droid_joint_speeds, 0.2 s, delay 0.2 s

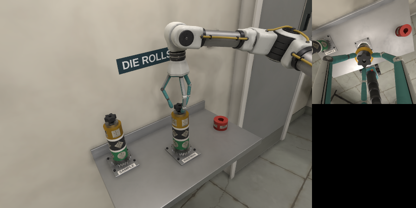R joints 108 32 -86 99 104 -100 -150, 595 -90 1058, 0 0 -100, -78 -63 0, 57, tips 0 -35 200, 30 17 199, -30 17 199. Torso joints 309. Base. Camera 67 322 1444, 76 -43 -48, -54 -84 -10

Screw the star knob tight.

[0.00, 0.00, 0.00, 0.00, 0.00, 0.00, 0.00, 0.75, 0.000, 0.019, 0.000, -0.014, -0.007, 0.000, 0.013, -0.007, 0.000, 0.000, 0.000, 0.000, 0.00]
